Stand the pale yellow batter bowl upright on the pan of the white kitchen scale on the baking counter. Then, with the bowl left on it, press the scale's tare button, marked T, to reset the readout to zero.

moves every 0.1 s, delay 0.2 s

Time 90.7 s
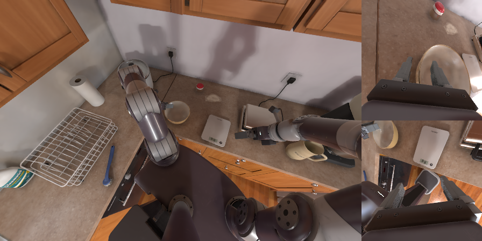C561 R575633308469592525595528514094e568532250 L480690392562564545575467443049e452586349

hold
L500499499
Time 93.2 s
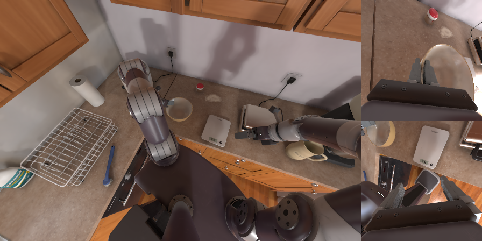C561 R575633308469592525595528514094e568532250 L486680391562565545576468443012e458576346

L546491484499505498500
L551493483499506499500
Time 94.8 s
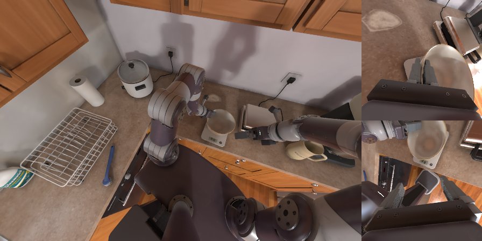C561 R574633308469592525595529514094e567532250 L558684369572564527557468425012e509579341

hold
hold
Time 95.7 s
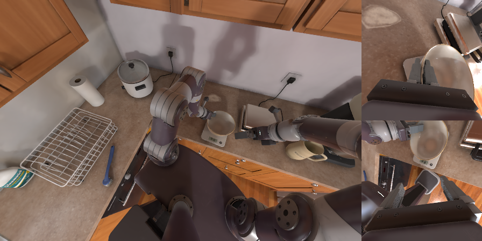C561 R574633308469592525595529514094e567532250 L559687369572564526557467425012e510582342

L499498499500500500500
hold
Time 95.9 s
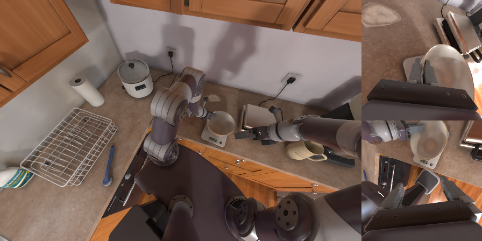C561 R575633308469592525595528514094e567532251 L559687369573564526557466425012e510582343

hold
hold
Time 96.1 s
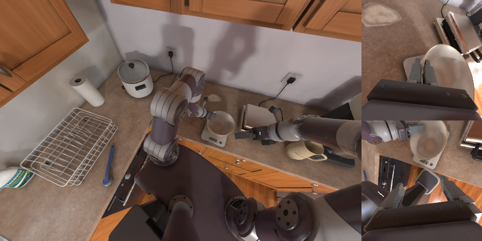C561 R575633308469592525595529514094e567532250 L559687369572564526557467425012e510582342

L500498498
L500499499501500500527
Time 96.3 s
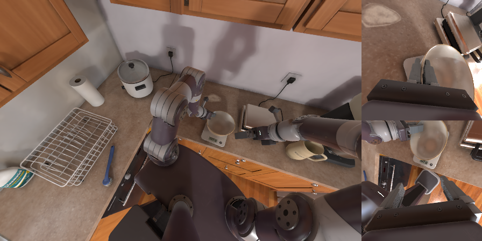C561 R574633308469592525595529514094e567532250 L559687369572564526557467425012e510582342

L500499499
hold
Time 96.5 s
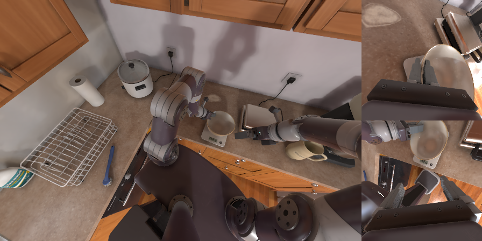C561 R574633308469592525595529514094e567532250 L559687369572564526557467425012e510582342

hold
hold
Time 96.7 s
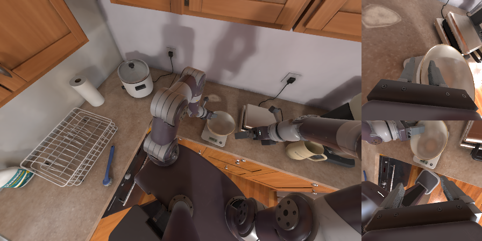C561 R575633308469592525595529514094e567532251 L559687369572564527557467425039e510582342

L500499499500500501500
hold
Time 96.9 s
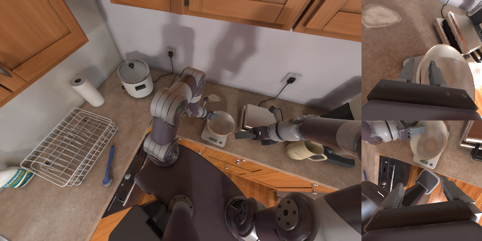C561 R575633308469592525595529514094e567532251 L559687369572564527557467425039e510582342

hold
hold
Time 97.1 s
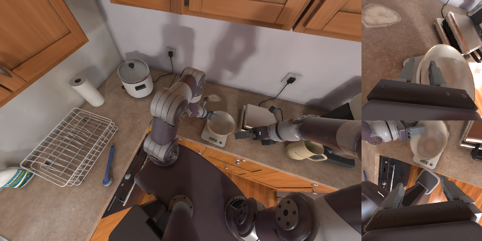C561 R575633308469592525595529514094e567532250 L559687369572565527557468425039e511581342

hold
R499507500501500499500 L495493498
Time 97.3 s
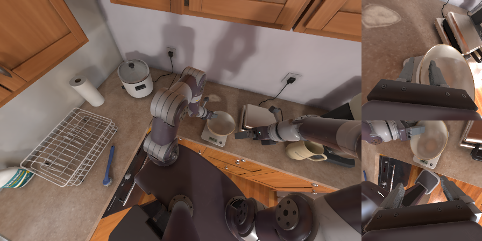C561 R574633308469592525595529514094e567532251 L559687369572565527557468425039e511581342

R498516501503500499500 L490484496
R496526503506500498500 L484474494
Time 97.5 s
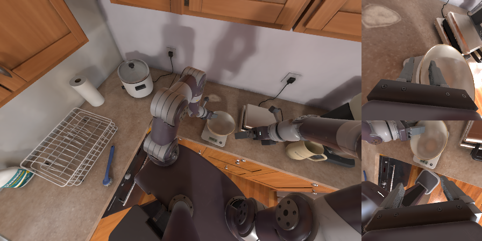C561 R574634308469592526595528514094e568533251 L558686369572565527557468425039e510580342

R495534504509500497494 L478468493
R494541505512501496500 L471468489
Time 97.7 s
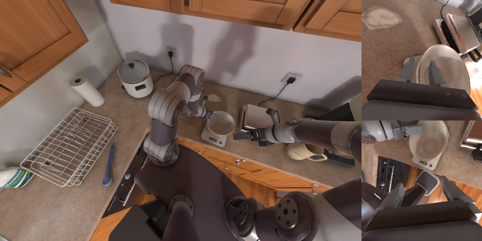C561 R574640309470591529595527515094e569534254 L555681368571565527557468425039e507575340

R495544505514501495484 L465471486500501500528
R496544504514501494500 L461477483
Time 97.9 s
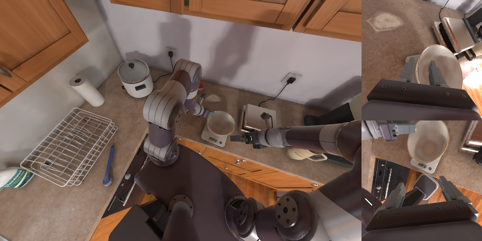C561 R572649311471588537596524518088e572538259 L549674366571565527558468425039e502568338

R496544504515501493483 L459483481500500500532
R495545505516500493500 L463487481
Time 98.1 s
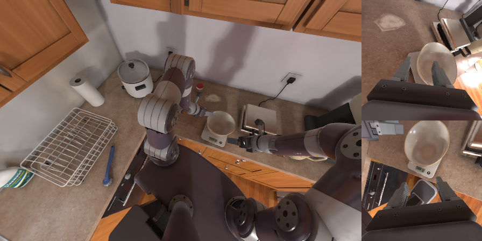C561 R571659312474585546596518519072e574545264 L541668363572565527557468424067e495563335

R495545506516500493487 L470489484500500500508
R496544508515501494500 L479493489
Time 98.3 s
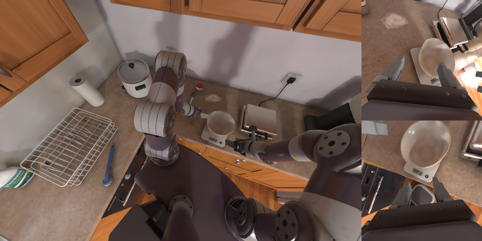C561 R570669314478580556597512521055e575556266 L533665359572564527557468425086e489560333

R497543509513501495500 L486495492
R496537511509501496500 L493497496
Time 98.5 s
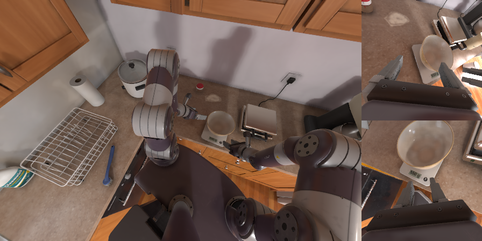C561 R569678316481574565597506522042e576568270 L528664356572564527557468425094e485558332

R496531512506501497500
R496521511e493526504 L499500499e500500502
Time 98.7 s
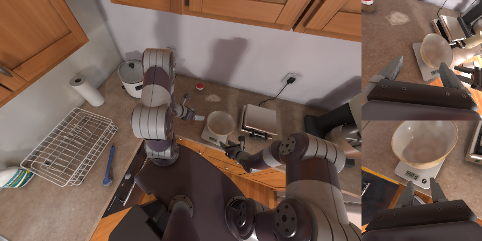C561 R568687319483570570598502522042e576578274 L526663355572564527557468425094e484557331

R497513509
R498506505
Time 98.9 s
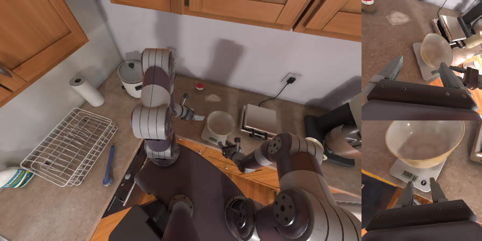C561 R567692321484568571598500522042e575584275 L526663355572564527557468425094e483557331

hold
hold
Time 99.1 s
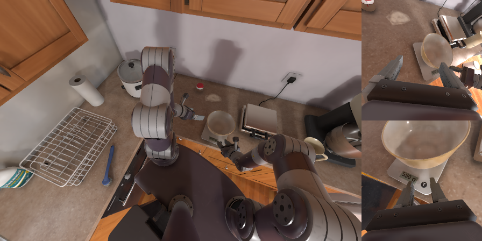C561 R567693323484568571598500521042e574585276 L526662355572564527557468425094e484556331

hold
hold
hold
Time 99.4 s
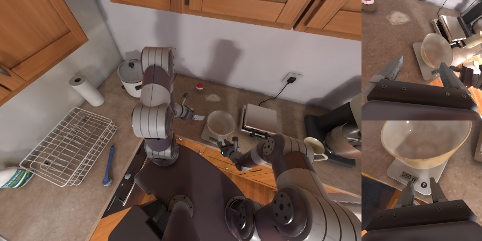C561 R567693323485568571598500521042e574586276 L526662355572564527557468425094e483556331

R500498499
hold
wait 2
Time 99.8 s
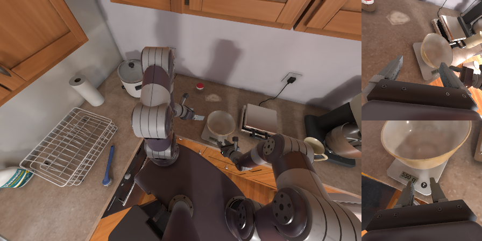C561 R567693323485568572598500521042e574585276 L526662355572564527557468425094e484556331

R500500499500500500460
R500501501500500500460
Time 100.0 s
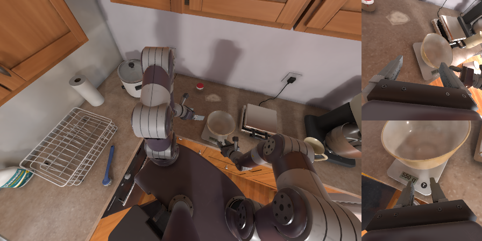C561 R567693323485568572598500521042e574585276 L526662355572564527557468425094e484556331

R500501504500500500476
R500501505
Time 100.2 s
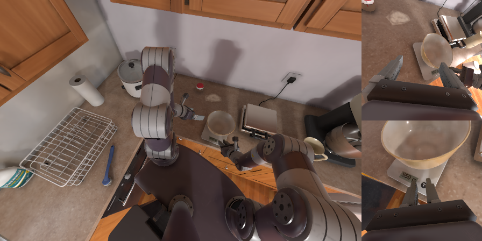C561 R567693323485568571598500521000e574586276 L526662355572564527557468425094e484556331

R500501504
R500501504
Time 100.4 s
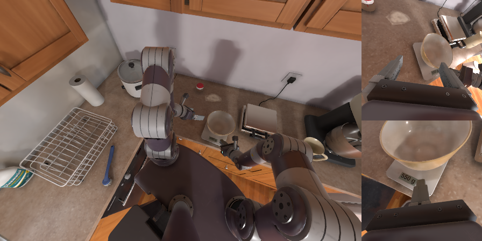C561 R567694325485568571598500521000e574586276 L526662355572564527557468425094e484556331

R500502503
R500504501
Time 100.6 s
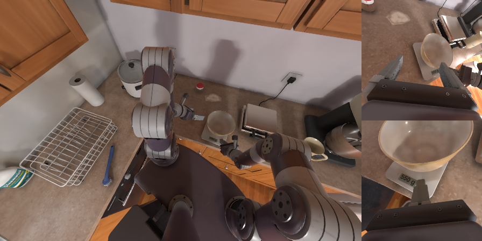C561 R567694326484568571598500521000e574587277 L526662355572564527557468425094e484556331

R500505499
R500505498
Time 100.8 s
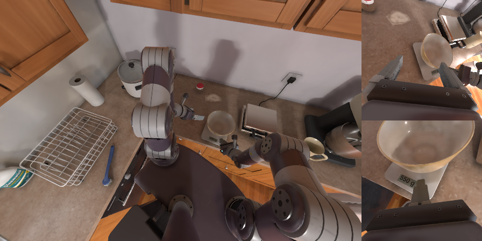C561 R567695326484568571598500521000e574588277 L526662355572564527557468425094e484556331

R499506498
R499507498
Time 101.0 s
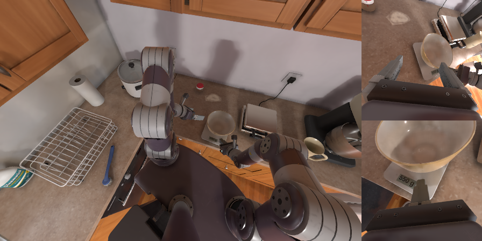C561 R567696327485568572598500521000e574588278 L526662355572564527557468425094e484556331

R500499498
hold
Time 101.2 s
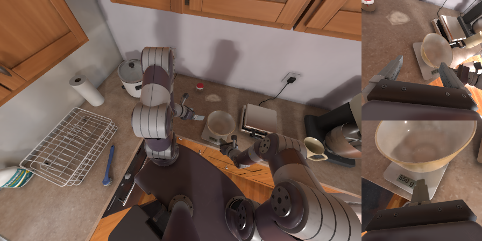C561 R567696327485567572598499521000e574589278 L526662355572564527557468425094e484556332

hold
hold
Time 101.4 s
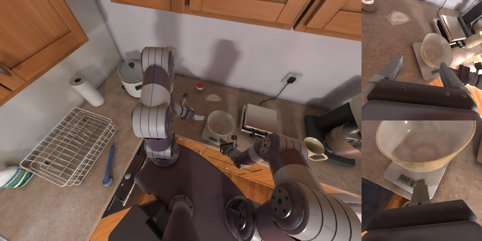C561 R567696327485568572598500521000e574588278 L526662355572564527557468425094e484556331

R500500498500500500500
hold
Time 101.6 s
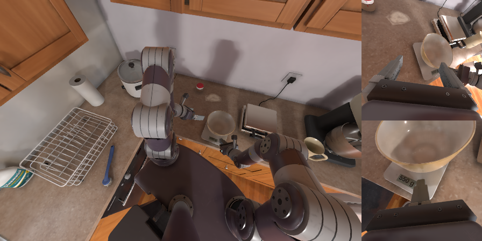C561 R567696327485568572598500521000e574588278 L526662355572564527557468425094e484556331

R500497498
R500491497
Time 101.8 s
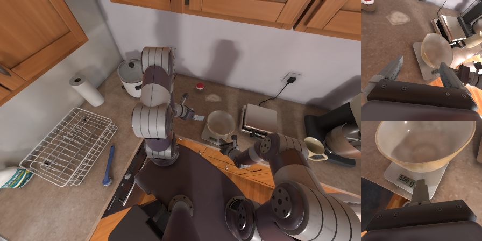C561 R567696327485568572598500521000e574588278 L526662355572564527557468425094e484556331

R500488498
hold
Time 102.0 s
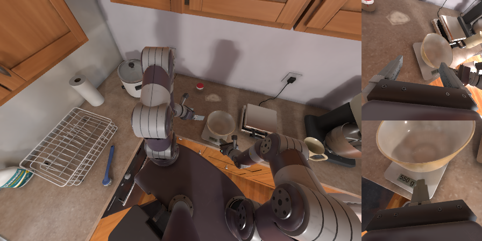C561 R567694326485568572598500521000e574586277 L526662355572564527557468425094e483556331

hold
hold
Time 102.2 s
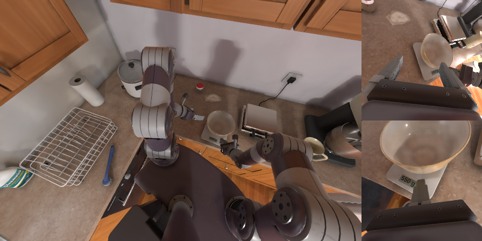C561 R567692326485568572598500521000e573585276 L526662355572564527557468425094e484556331

R502492490500500500516
R504485480500500500540
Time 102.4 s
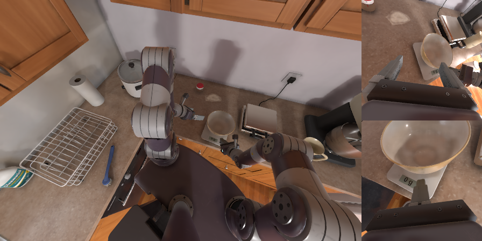C561 R567692326485568572598500521000e573585276 L526662355572564527557468425094e484556331

R505478471500500500540
R506474466500500500540
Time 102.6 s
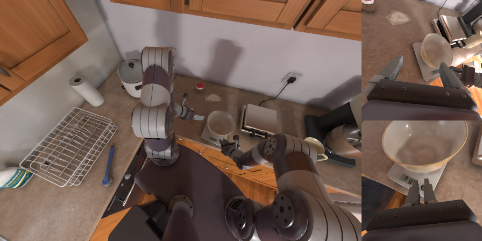C561 R568689322485568572598500521040e574582273 L526662355572564527557468425094e483556331

R506475467500499500539
R505478472
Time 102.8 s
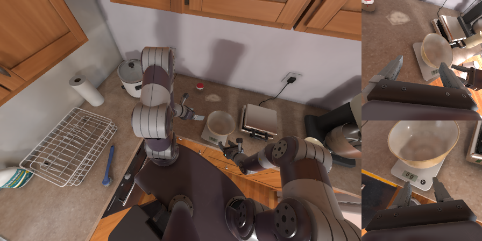C561 R569684315485568572598500521080e576576268 L526662355572564527557468425094e483556331

R504484480
R502490487
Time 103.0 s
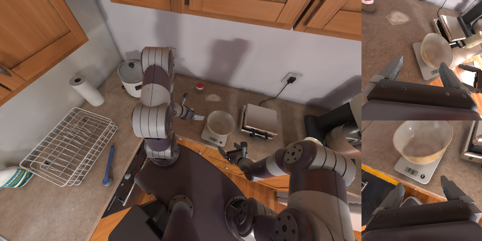C561 R570679309484568571598499522094e578571264 L526662355572564527557468425094e483556332

R501495493
hold
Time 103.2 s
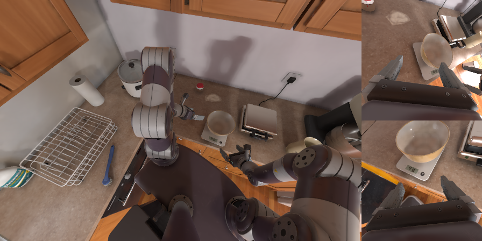C561 R571677306484568571598500522094e579569261 L526662355572564527557468425094e483556332

R500499499
hold
